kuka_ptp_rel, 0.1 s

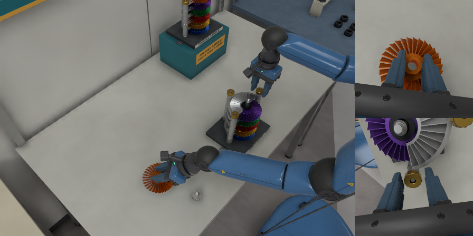R joints -23 16 89 0 -105 114, 494 -38 191, 0 0 -100, 100 -1 0, 37. L joints 18 6 70 -15 -32 -159, 569 411 77, 61 35 -71, 50 -87 0, 29. Torso joints 845. Base. Camera 178 725 1004, 43 -45 -78, -73 -68 -1

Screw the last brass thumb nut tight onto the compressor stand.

R: PTP_REL {A1 -0.06, A2 0.04, A3 -0.07, A4 -0.05, A5 0.07, A6 -12.63}
L: PTP_REL {A1 -0.02, A2 0.06, A3 -0.11, A4 -0.05, A5 0.02, A6 0.05}
L: GRIP(0.0)
